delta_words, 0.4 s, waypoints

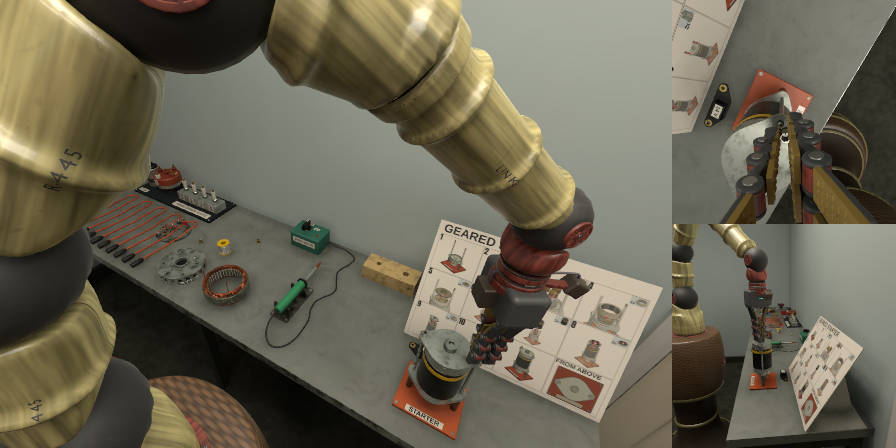R 255 488 310, 0 100 0, -1 0 -100, 6. Base. Camera 710, 1 60 80, 100 -2 0

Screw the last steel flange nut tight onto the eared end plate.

R left 2 away 1 close 6 B500500500
